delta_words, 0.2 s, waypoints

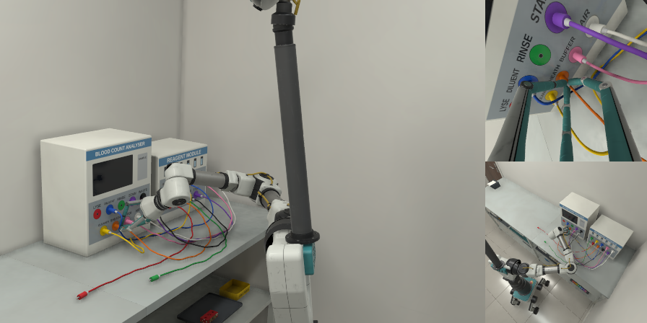R -392 676 1759, -71 58 39, 51 81 -28, 4, tips 0 -4 197, 8 7 199, -8 7 199. Base. Camera 1660, 1 23 97, 100 -6 0

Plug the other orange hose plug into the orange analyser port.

R right 4 down 3 near 1 tipaway 0 close 4t500505498i487490495m513490495 B500500500
